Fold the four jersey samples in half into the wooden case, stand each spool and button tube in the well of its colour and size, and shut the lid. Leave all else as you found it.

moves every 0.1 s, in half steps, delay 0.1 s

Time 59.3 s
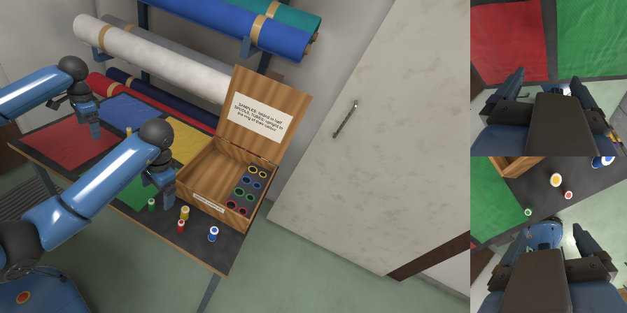C542 R479651353500600500575500433094e434617292 L402658419500600500575500434094e352618360

hold
R500504500 L500504500
R500518500e500518500 L500518500e500518500
R500536498e500536500 L500536500e500536500
R500546500e498544498 L500546500e500544498
R500548502e498542498 L500548500e498542498
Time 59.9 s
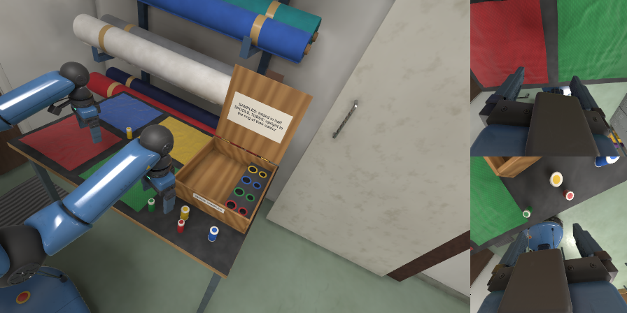C542 R479657353500600500575500433094e434621292 L402663419500600500575500434094e352622360

R498544500e498542498 L500544500e500540498
R498536498e500540500 L500536500e500540500
R500522500e502536504 L500522500e502536502
hold
hold
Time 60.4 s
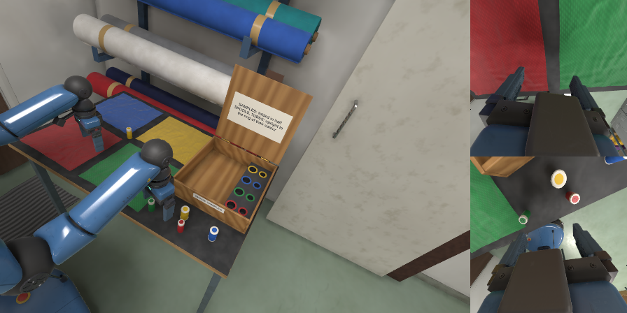C542 R479667353500600500575500433094e434632292 L402673420500600500575500434094e352633360

hold
hold
hold
R498502502500496500500 L502500498500496500500
R497502506500490500500 L504500499500490500500
R496500513500484500500 L506500501500484500500
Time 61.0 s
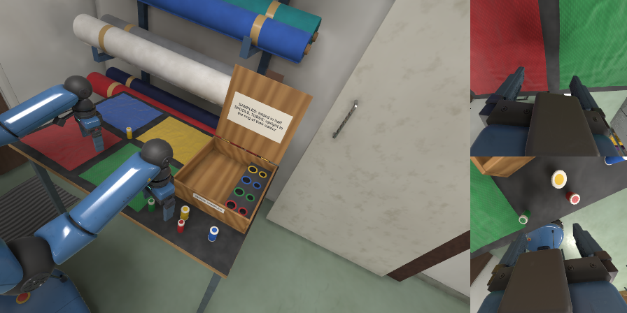C542 R479667353500600500575500434094e434632292 L402673419500600500576500435094e352634360

R492500517500478500496 L508500501500478500496
R491500521500470500500 L512500500500470500500
R491502525500466500494 L514500500500466500494
R491502527500466500500 L514500500500466500500
R489502526500466500500 L514500500500466500500
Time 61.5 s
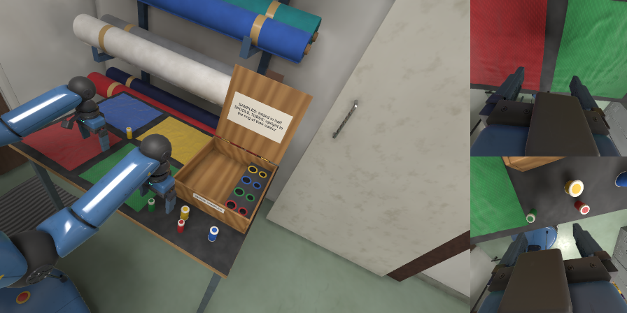C542 R477667358500600500589500454094e434631295 L405673420500600500589500454094e354633361

R489502526502464500500 L514500500500466500500
R489502526502464500496 L514500500500466500496
R489502526500466500500 L514500498500466500500
R489502528500466500500 L514500498500464500500
R489500528500466500500 L514500500500464498500
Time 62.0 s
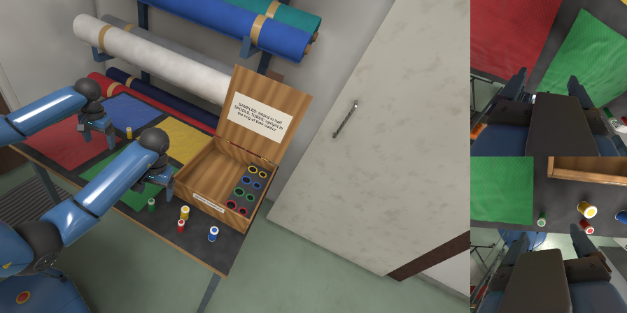C542 R474668366500600500599500487084e434629300 L409673420499600500599500486084e357632362

R489502526500466500496 L514500500500466498496
R491502525500466500500 L514500500500466500500
R489502526500466500500 L514498500500466500500
R489502526500464500500 L514498500500466500500
R491500525502464500497 L514500500500466500497
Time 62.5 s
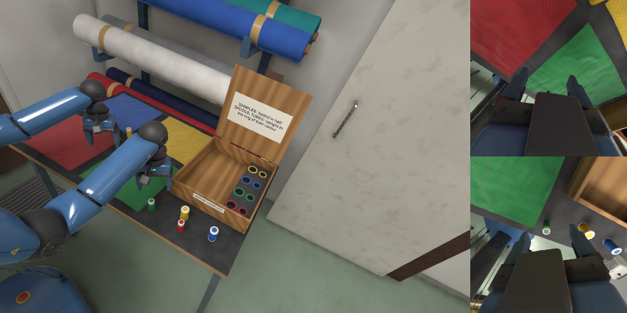C542 R472668373500600500598500520080e435626305 L413673420500600500598500520080e359631363

R489500526502466500500 L514500500500466500500
R489502526500466500500 L514500500502466500500
R489502528500466500500 L514500500500466500500
R489502528500466500496 L514500498500466500496
R489502526500466500500 L514500500500464500500
